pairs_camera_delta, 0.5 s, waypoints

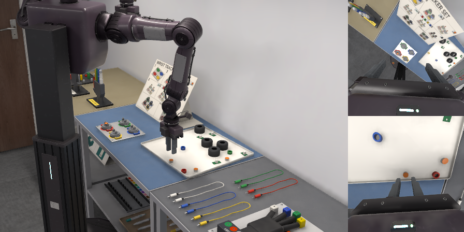R -11 147 1998, 0 92 38, 60 31 -74, 29. L -227 -419 2232, 0 92 38, 91 16 -38, 110. Base. Camera 971, 0 -92 -38

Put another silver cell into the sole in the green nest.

R: position x=-1 y=+43 z=+18 grip=-1 | L: position x=+0 y=+0 z=+0 | base forward=+0 left=+0 turn_left=+0.0
